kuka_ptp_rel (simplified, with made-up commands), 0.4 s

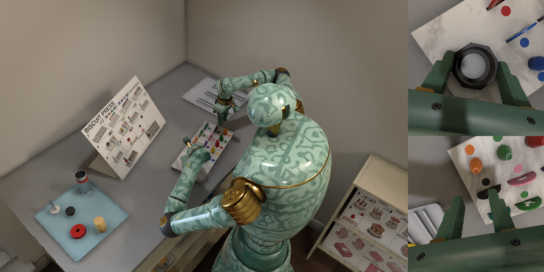R joints 73 68 -67 126 121 -116 104, 390 -297 106, 1 0 -100, 16 99 0, 32. L joints 52 19 -67 122 70 -110 -106, 407 -20 53, 36 -35 -87, -69 -72 1, 56. Torso joints 313. Base. Camera -69 769 1215, 32 -61 -73, -87 -49 2

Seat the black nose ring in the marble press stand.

L: PTP_REL {A1 -0.92, A2 0.36, A3 -0.50, A4 -0.44, A5 -1.78, A6 1.57, A7 -1.12}
L: GRIP(50.3)
